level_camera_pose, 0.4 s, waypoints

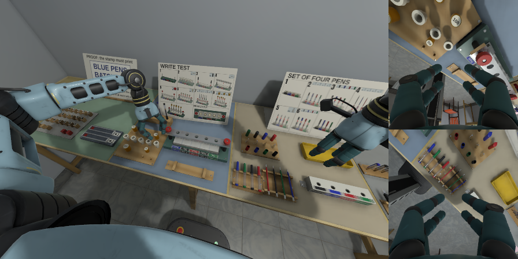R 356 310 177, 0 100 0, 82 0 57, 30, tips 19 -23 131, 19 23 131, -19 24 131, -19 -23 131. L -166 435 348, 19 94 -29, 85 -1 53, 39, tips 19 28 131, 19 -28 131, -19 -27 131, -19 27 131. Base. Head 15 50. Camera 568, 0 77 64, 100 0 0
R589577294500600500582500557030t500500500i500500500m500500500r500500500 L458609337519594471585499553039t500500500i500500500m500500500r500500500 B500500500 E500500

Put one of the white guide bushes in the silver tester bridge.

Rt500499501i500501500 L457617338547588493515499599039t500501500m500499500
